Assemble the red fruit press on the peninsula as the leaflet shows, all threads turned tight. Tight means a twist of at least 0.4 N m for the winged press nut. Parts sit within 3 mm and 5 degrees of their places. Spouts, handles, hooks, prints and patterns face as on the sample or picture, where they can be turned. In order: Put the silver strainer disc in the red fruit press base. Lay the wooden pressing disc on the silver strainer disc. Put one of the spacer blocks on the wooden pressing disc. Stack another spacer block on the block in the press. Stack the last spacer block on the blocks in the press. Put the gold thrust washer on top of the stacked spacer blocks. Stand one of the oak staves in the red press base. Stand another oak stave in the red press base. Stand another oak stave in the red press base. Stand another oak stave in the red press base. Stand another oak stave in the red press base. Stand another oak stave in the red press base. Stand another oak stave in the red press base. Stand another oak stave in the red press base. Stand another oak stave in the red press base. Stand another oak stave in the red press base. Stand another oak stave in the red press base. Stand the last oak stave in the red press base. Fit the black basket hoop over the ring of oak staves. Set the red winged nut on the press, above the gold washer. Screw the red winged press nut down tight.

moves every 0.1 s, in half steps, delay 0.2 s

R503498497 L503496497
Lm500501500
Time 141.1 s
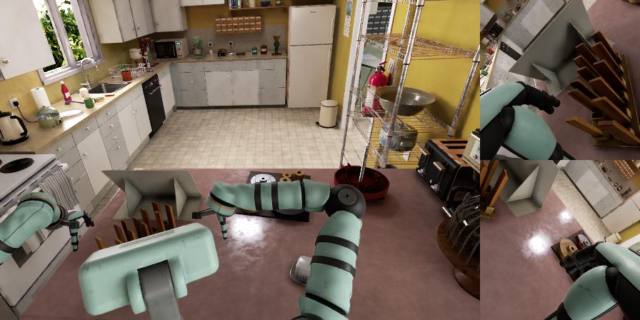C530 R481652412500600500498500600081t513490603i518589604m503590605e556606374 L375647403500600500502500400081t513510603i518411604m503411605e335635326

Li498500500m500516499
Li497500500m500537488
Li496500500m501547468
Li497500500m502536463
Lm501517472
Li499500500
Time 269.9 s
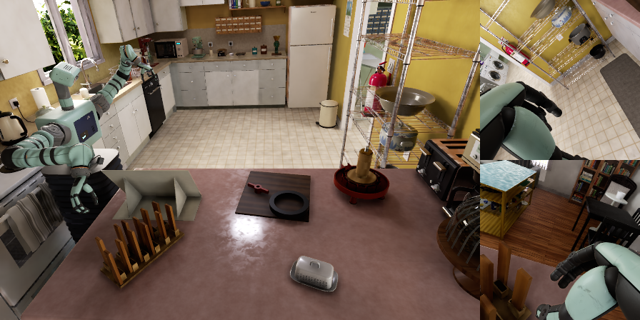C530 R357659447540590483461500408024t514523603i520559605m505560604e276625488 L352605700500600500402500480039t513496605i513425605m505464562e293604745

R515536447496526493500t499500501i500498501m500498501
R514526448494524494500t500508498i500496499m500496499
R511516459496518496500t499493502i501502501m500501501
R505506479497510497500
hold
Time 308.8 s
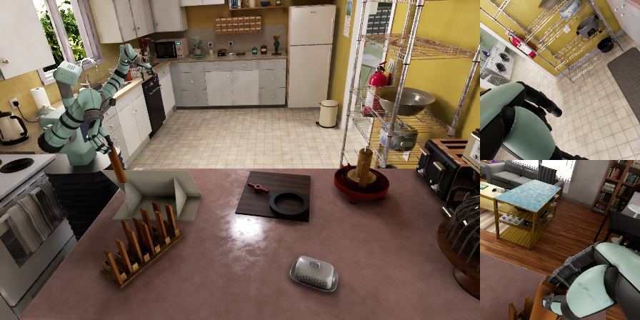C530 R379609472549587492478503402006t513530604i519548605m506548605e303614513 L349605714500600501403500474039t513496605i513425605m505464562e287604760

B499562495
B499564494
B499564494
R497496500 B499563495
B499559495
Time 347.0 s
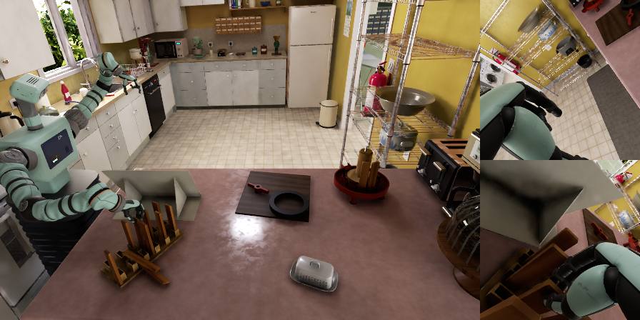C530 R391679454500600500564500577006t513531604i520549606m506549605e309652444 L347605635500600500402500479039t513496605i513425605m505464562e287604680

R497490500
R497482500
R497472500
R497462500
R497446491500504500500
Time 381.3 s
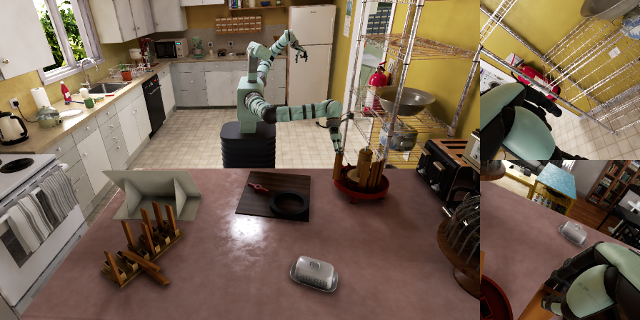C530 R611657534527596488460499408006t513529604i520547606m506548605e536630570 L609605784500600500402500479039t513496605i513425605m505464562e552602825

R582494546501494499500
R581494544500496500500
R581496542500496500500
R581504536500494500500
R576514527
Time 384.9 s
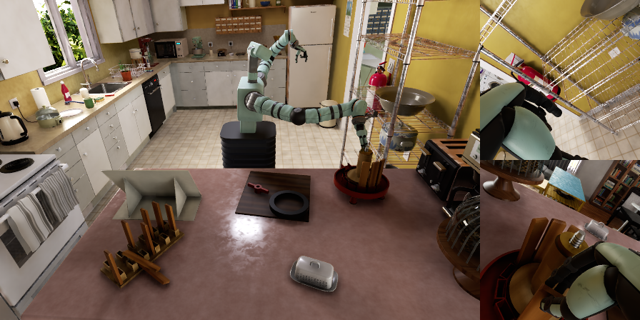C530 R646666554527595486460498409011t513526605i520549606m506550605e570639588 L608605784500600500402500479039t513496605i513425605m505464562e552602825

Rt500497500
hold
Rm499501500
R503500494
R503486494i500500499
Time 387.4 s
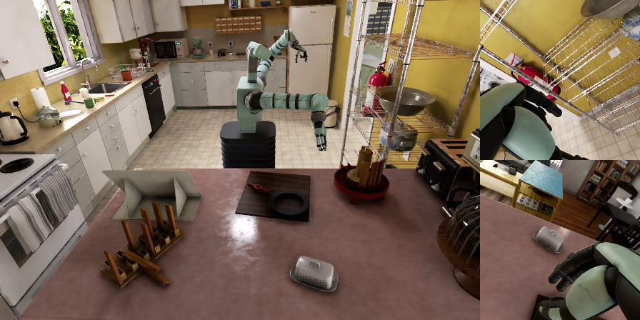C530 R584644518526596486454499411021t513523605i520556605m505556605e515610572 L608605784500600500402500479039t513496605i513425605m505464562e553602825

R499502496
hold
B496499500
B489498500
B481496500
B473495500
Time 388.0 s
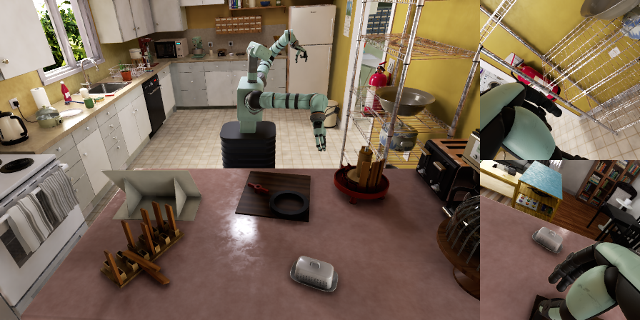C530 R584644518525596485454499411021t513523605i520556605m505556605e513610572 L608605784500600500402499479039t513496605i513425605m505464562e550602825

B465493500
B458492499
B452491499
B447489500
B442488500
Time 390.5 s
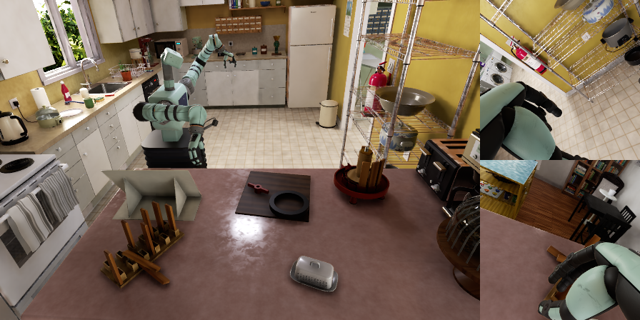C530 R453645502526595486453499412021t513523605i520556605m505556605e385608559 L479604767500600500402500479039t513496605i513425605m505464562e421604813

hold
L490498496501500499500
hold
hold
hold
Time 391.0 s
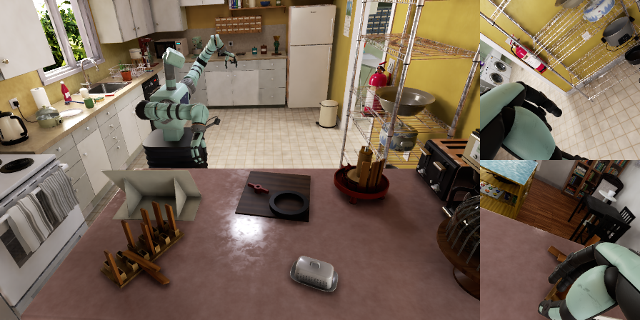C530 R454644504526595485453499412021t513523605i520556605m505556605e385608560 L480605769500600500402500479039t513496605i513425605m505464562e421604813

hold
R485506484
R468512467
R452518449500502500500
R436522433500504500500
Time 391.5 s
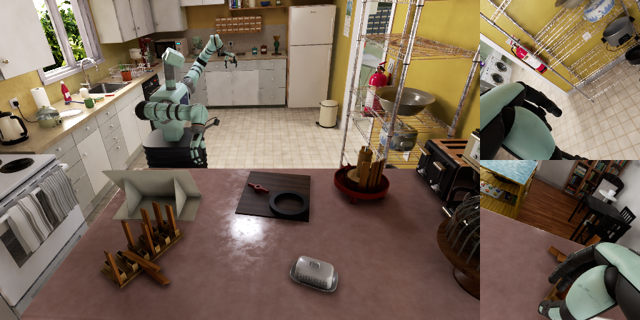C530 R453645501526596485453499412021t513523605i520556605m505556605e384606560 L481605769500600500402500479039t513496605i513425605m505464562e421604813

R427526429
R422528433500504500500
R418532443
R411534453499504499500
R406536465
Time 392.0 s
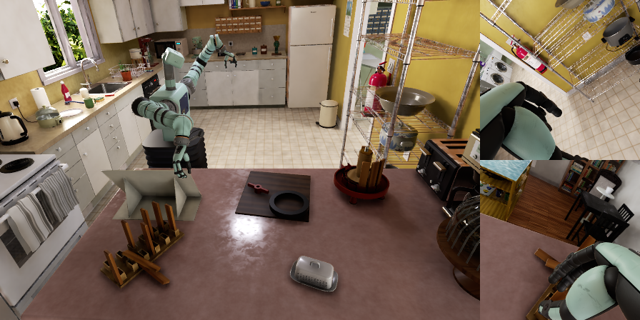C530 R435651483525596485451500413021t513523605i520556605m505556605e380603562 L480605769500600500402500479039t513496605i513425605m505464562e421604813

R403536477500504500500
R403538482
R403540482500504500500
R406538477
R414536471500502500500
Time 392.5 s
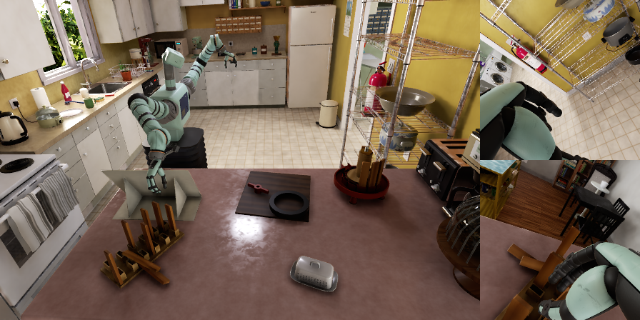C530 R409661475526595484448500414021t513523605i520556605m505556605e376599565 L480605769500600500402500479039t513496605i513425605m505464562e421604813

R433530473
R454522478500502500500
R476512487
hold
hold
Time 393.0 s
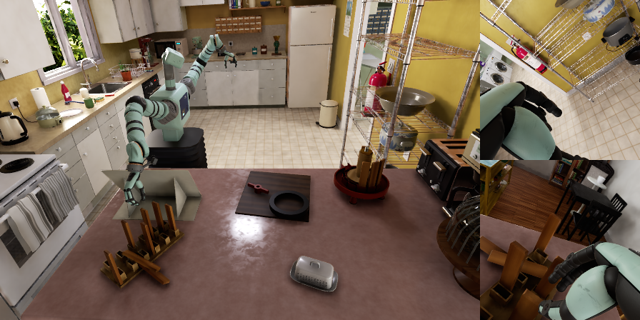C530 R391669468526595484447501415021t513523605i520556605m505556605e374603563 L480605768500600500402500479039t513496605i513425605m505464562e421604813

hold
hold
hold
R497504500
R497504503
R497502503
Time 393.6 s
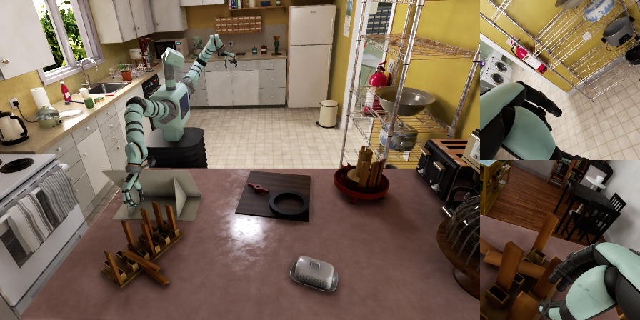C530 R391669468526595484447500415021t513523605i520556605m505556605e375603563 L480605769500600500402500479039t513496605i513425605m505464562e421604813

hold
hold
R506514497501502501500
R514528492
R519536491
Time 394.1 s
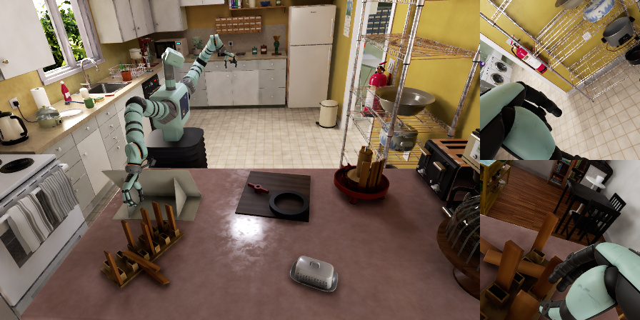C530 R391670468525595484446500416021t513523605i520556605m505556605e375604562 L480605769500600500402500479039t513496605i513425605m505464562e421604813

R516540493
R507536496
R501530499
R497518500
R497508500
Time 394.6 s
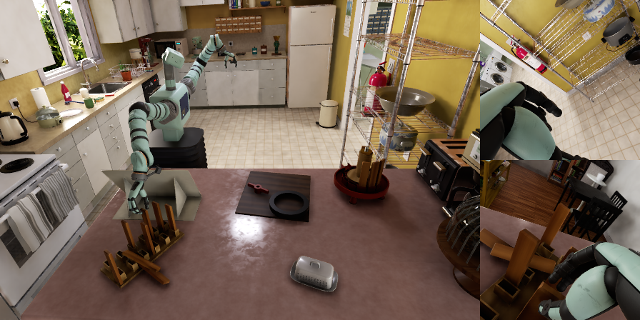C530 R395679467525596484446500416021t513523605i520556605m505556605e378609559 L480605768500600500402500479039t513496605i513425605m505464562e421604813

hold
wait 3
Rt500506500i500496500m500495500
hold
Rt500506500i500496500m500495500
Rt500506500i500496500m500495500
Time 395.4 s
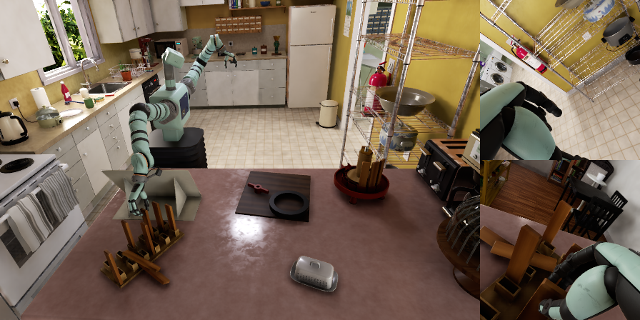C530 R395679467525596484446500416014t513527605i520553605m505553605e378610559 L480605769500600500402500479039t513496605i513425605m505464562e421604813

Rt500505500i500496500m500495500
Rt500502500i500496500m500495500
Rt500505498i499499500m500498499
Rt501511496i499497499m500497498
Rt501517493i499495497m500495496
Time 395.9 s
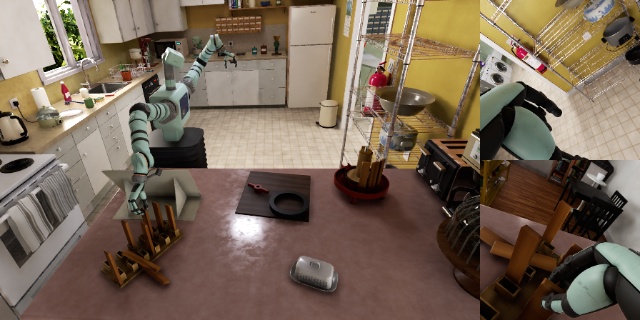C530 R395679467525596484446500416008t513529605i520550606m505549606e378609559 L480605769500600500402500479039t513496605i513425605m505464562e421604813

Ri499494497m500493496
Rt501515494i499493497m499492496
hold
hold
hold
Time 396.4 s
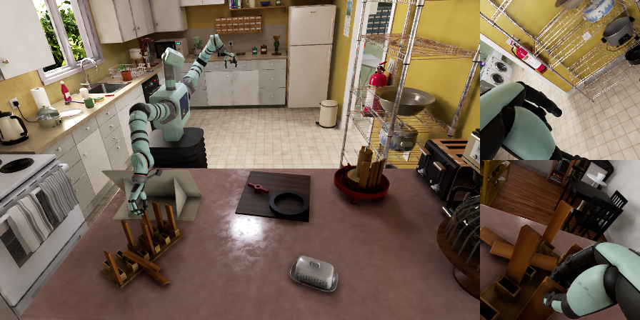C530 R395679467525596484446500416006t513532604i520550605m505550605e378610559 L480605769500600500402500479039t513496605i513425605m505464562e421604813

hold
R499500501
hold
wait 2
R499496499
R499488499
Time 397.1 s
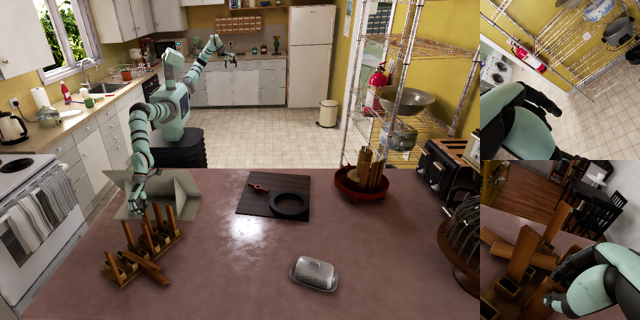C530 R395679467525596484446500416006t513532604i520550605m505550605e378609559 L480605769500600500402500479039t513496605i513425605m505464562e421604813

R497478500
R499466499
R500450492
R505438479500498500500
R525450457500494500500
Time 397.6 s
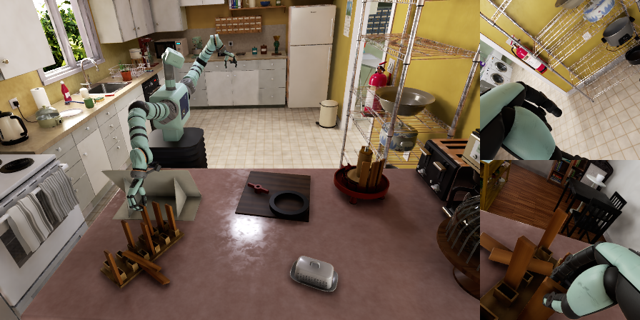C530 R395671466525596484446500416006t513532604i520550605m505550605e377607560 L480605769500600500402500479039t513496605i513425605m505464562e421604813

R549468445500490500500
R574480468500488500500
R589486501500488500500
R594486521497490500500
R593486533497490500500
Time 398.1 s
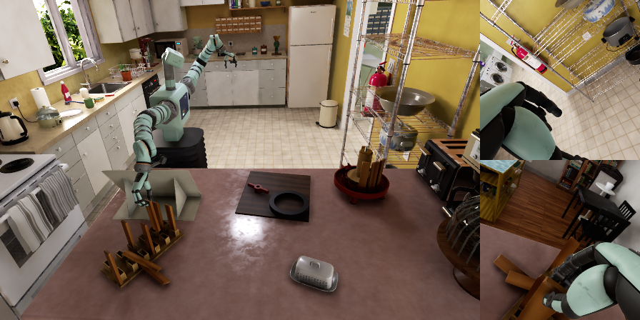C530 R411661458526596488454501411006t513532604i520550605m505550605e387618556 L480605768500600500402500479039t513496605i513425605m505464562e421604813

R588488543499488499500
R584492550500488497500
R581498556500488497500
R578502558500490500500
R573502565501490499500
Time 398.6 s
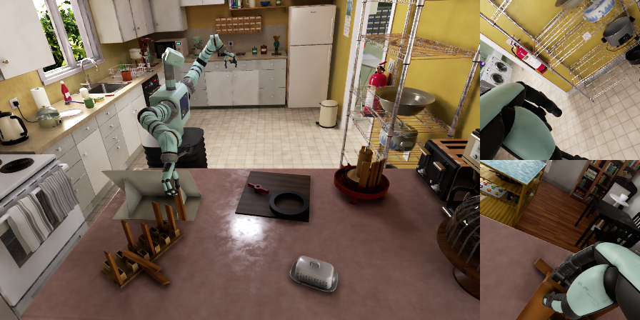C530 R436658471527596489463500407006t513532604i520550605m505550605e387614557 L480605769500600500402500479039t513496605i513425605m505464562e421604813

R569504570501488499500
R565504574501488499500
R559504579501490499500
R550506585501490499500
R543508589503490500500
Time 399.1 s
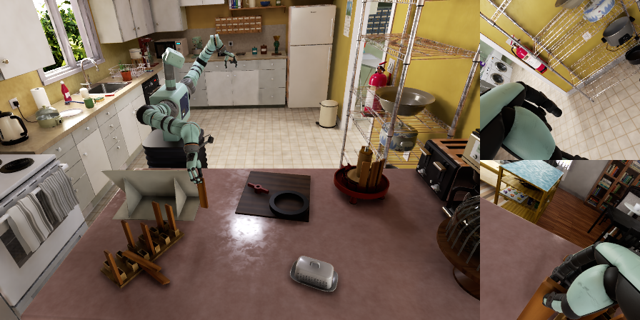C530 R455658491528595491472500404006t513532604i520550605m505550605e386612558 L480605769500600500402500479039t513496605i513425605m505464562e421604813

R535510589501492501500
R528512584503492500500
R518510568503494500500t500514495i498492497
R512508547501496499500
R504506524
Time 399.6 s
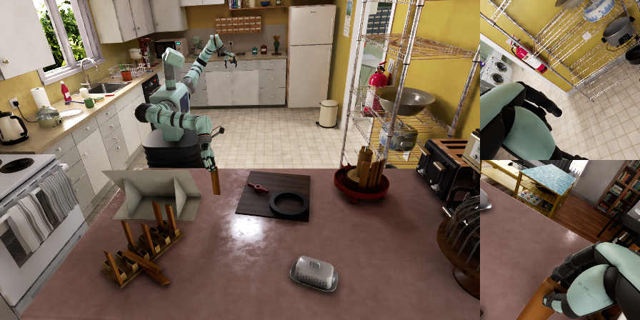C530 R464660514529596494479500402006t513532604i520550605m505550605e384610558 L480605769500600500402500479039t513496605i513425605m505464562e421604813

R498504504503498500500
R497504497
hold
hold
hold
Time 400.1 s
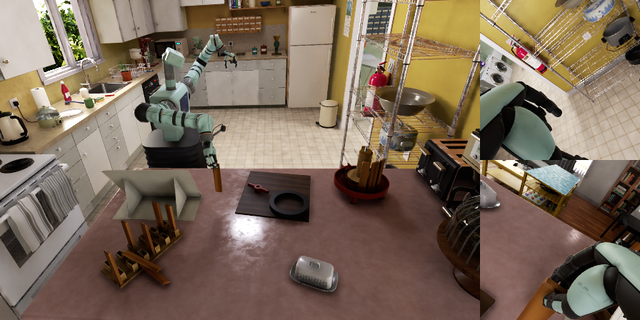C530 R465660517529596495481501402006t512532604i519550605m505550605e384610558 L480605769500600500402500479039t513496605i513425605m505464562e421604813

hold
R496502498
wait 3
B502500500
B508500500
B517500500
B527499500
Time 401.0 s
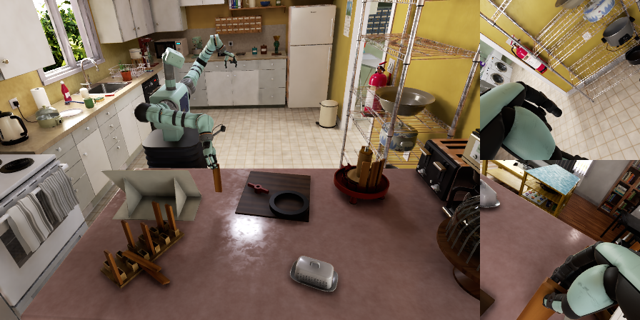C530 R465660517529595495481501402006t512532604i519550605m505550605e385610558 L480605769500600500402500479039t513496605i513425605m505464562e422604813

B536499500
B543499501
B550498501
B556498500
B560498500
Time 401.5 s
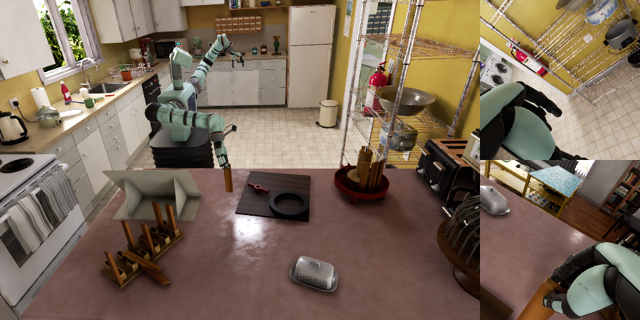C530 R484660515529596495481501402006t512532604i519550605m505550605e406610556 L499605767500600500402500479039t513496605i513425605m505464562e443604811

B563499501
B564499501
B565499500
B565498500
B563498501
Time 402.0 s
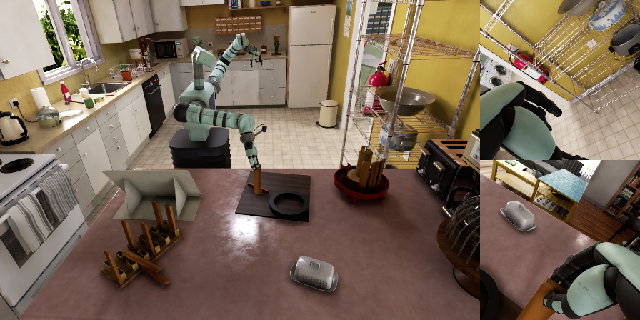C530 R519660511529596495481501402006t512532604i519550605m505550605e441610552 L533605762500600500402500479039t513496605i513425605m505464562e477604807

B559498501
B554499500
B549499500
B542499500
B534499500
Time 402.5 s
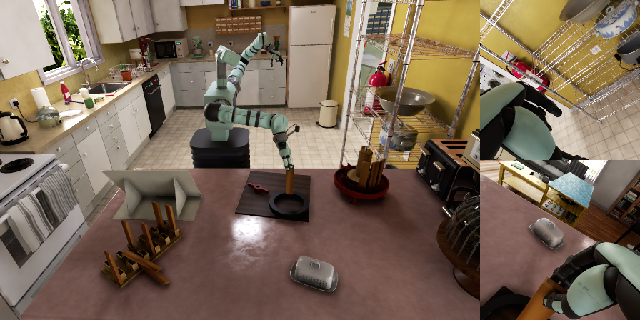C530 R552661507529596495481501402006t512532604i519550605m505550605e472610548 L566605758500600500402500479039t513496605i513425605m505464562e508604803

B526499500
B517499501
B507500500
hold
hold
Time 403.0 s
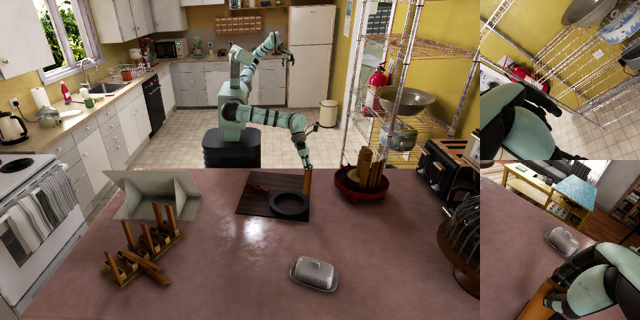C530 R567661506529596495481501402006t512532604i519550605m505550605e485609547 L581605757499600500402499479039t513496605i513425605m505464562e520604802

hold
hold
hold
hold
hold
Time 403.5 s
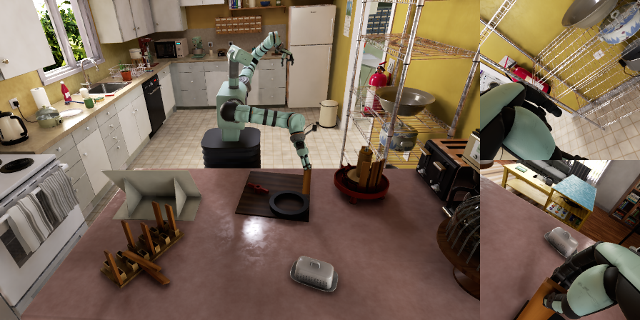C530 R566660506529596495481501402006t512532604i519550605m505550605e485610547 L580605757500600500402500479039t513496605i513425605m505464562e521604802

hold
hold
R512498513500498500500
R533498523500494500500
R554496537500492500500
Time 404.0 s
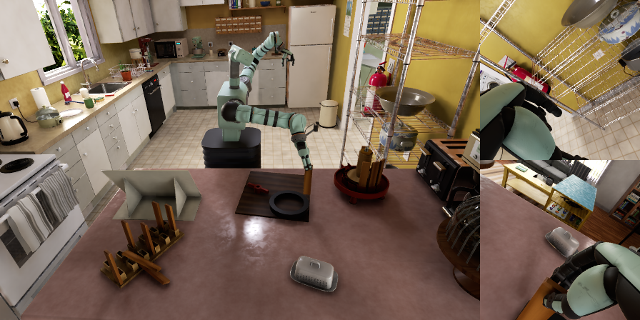C530 R566660506529596495482501402006t512532604i519550605m505550605e486610546 L580604757500600500402500479039t513496605i513425605m505464562e521604802

R568492548500490500500
R577492554500486500500
R578490556499486499500
R578490558499486499500
R578490558500486500500
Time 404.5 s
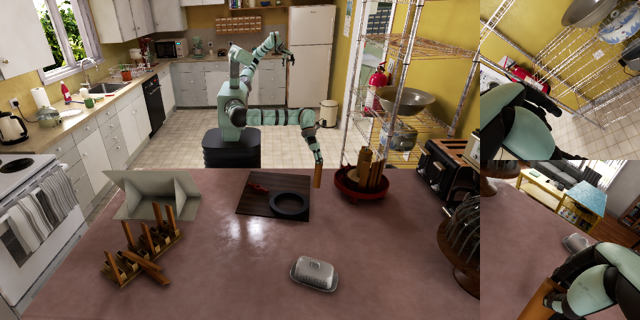C530 R584658518529596498491501400006t512532604i519550605m505550605e500619545 L581605757500600500402500479039t513496605i513425605m505464562e521604802

R579490557500486500500
R581492556499486499500
R579492557499488499500
R579494557500488497500
R579498557500486497500
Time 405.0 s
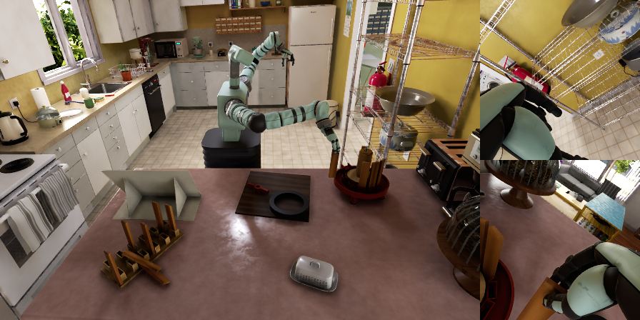C530 R607656534529596502504500400006t512532604i519550605m505550605e521627549 L580605757500600500402500479039t513496605i513425605m505464562e521604802

R578504558499488499500
R575510556499490499500
R568514551499490499500
R554512539499492499500
R538510528499494499500
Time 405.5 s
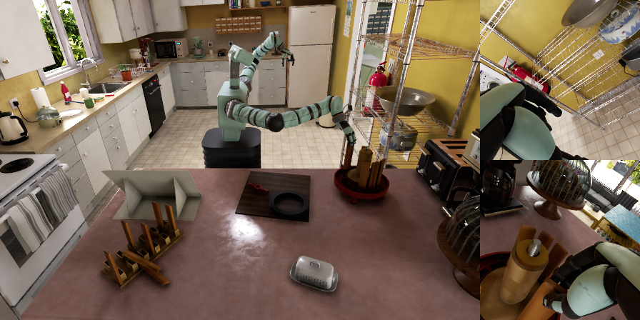C530 R629656550528596505515500401006t512532604i519550605m505550605e541631562 L580605757500600500402500479039t513496605i513425605m505464562e520604802

R517506515
hold
R496500498501500499500
hold
R497502500
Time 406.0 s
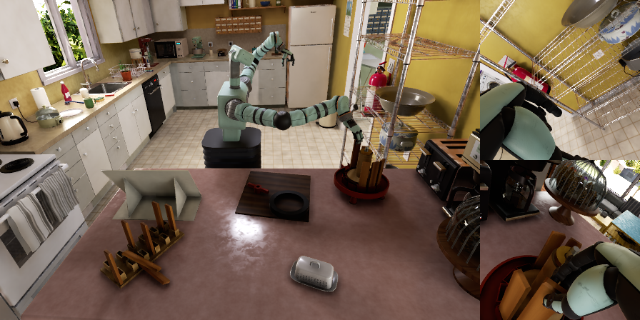C530 R636658555528596505519500402006t512532604i519550605m505550605e545632566 L580605757500600500402500479039t513496605i513425605m505464562e520604802

R496508501499498499500
R497516503497496500500
R497518500497496500500
R496518498
R496522498
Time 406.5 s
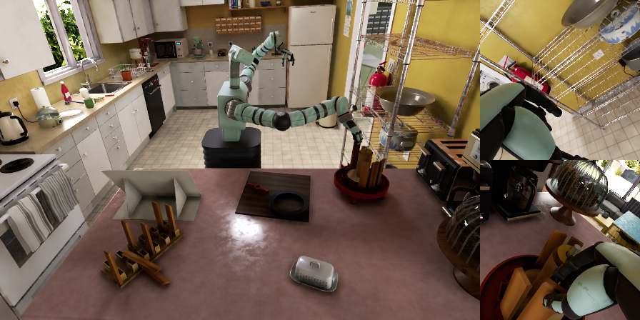C530 R636660555528596505521499402006t512532604i519550605m505550605e545633565 L580605757500600500402500479039t513496605i513425605m505464562e520604802

R497526500e500502500
R499528501
R497526500
R497518500
hold
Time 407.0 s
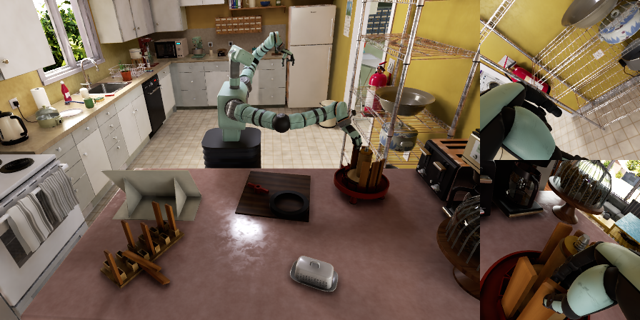C530 R636666555529596505521498402006t512532604i519550605m505550605e544635564 L580605757500600500402500479039t513496605i513425605m505464562e520604802

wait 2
R497500500t501510497i500495499m500493497
Rt500504499i500498500m500498499
Rt500499500i500501500m500501500
R497500500t500499500m500502500
Rt500498500i500502500m500502500
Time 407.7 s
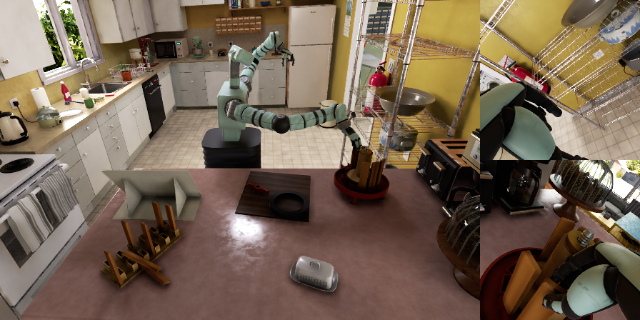C530 R636668555529596505521499402008t512530605i520550605m505550605e544635564 L580605757500600500402500479039t513496605i513425605m505464562e521604802

Rt500498500i500503500m500502500
Rt500493500i500506500m500505500
Rm500504500
R499500501i500503500
Ri500500501
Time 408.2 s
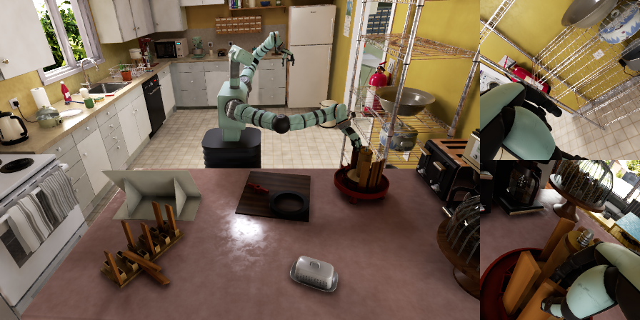C530 R636668555529596505521499402019t512524605i520556605m505555605e544635564 L580605757500600500402500479039t513496605i513425605m505464562e520604802

Ri500499500
R497500500m501501500
hold
hold
hold
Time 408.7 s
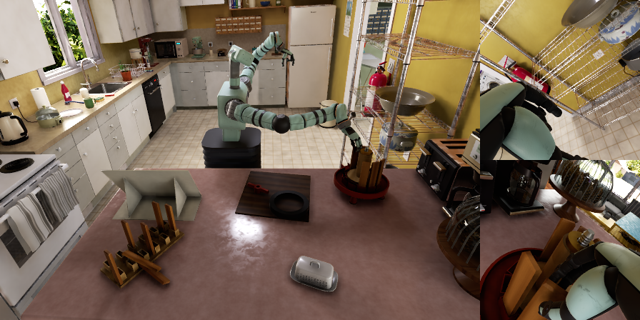C530 R636667555529596505521499402021t512522605i520556605m505557605e544635564 L580605757500600500402500479039t513496605i513425605m505464562e520604802

hold
hold
R494498500
R480490497
R465480492
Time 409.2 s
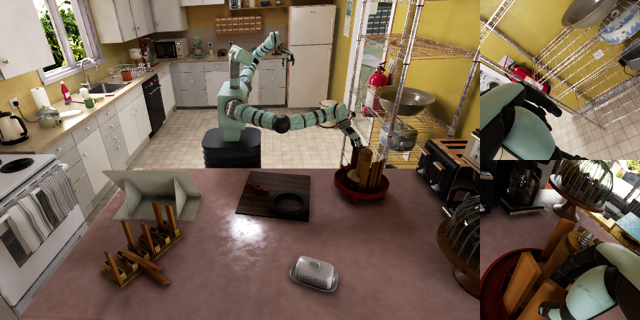C530 R635667555529596505521499402021t512522605i520556605m506557605e544635564 L580605757500600500402500479039t513496605i513425605m505464562e520604802

R444468487500502500500
R427464481501504501500
R417478466501508504500
R415496451500512506500
R416508444501516507500
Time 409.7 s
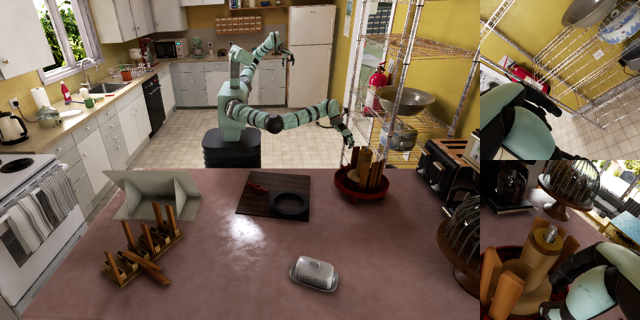C530 R620660550528596504518499402022t512522605i520556605m506557605e531630554 L580605757500600500402500479039t513496605i513425605m505464562e520604802

R419514442501518507500m500499500
R421516440501518507500
R418514440501518507500
R416514441500518508500
R418514443500518508500
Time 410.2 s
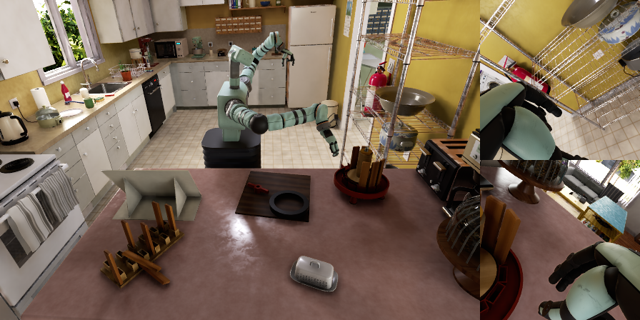C530 R598663534524597500502500400021t512522605i520556605m506556605e513625546 L581605757500600500402500479039t513496605i513425605m505464562e521604802

R419514442501516507500
R419514442501516507500t501500500
R424514443500518506500
R429512449500516506500
R442510459501512504500
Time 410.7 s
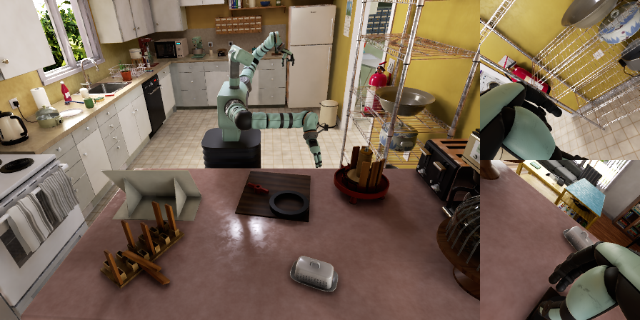C530 R576666517517598497486500401021t513522605i520556605m506556605e497619544 L580605757500600500402500479039t513496605i513425605m505464562e521604802

R460508472501508504500
R479504487500504503500
R492502497
R497500500
hold
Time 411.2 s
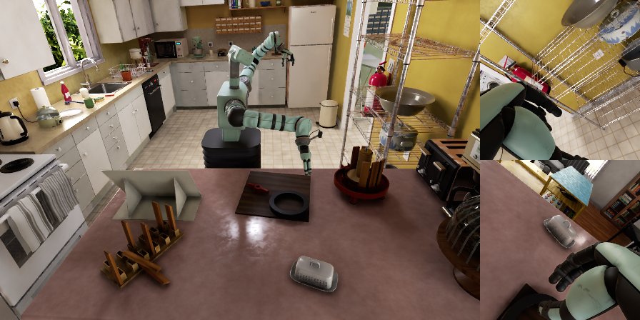C530 R567668510514599497479500402021t513522605i520556605m506556605e492616545 L580605757500600500402500479039t513496605i513425605m505464562e521604802

hold
B494500500
B484500500
B473500499
B463500499
B454500499
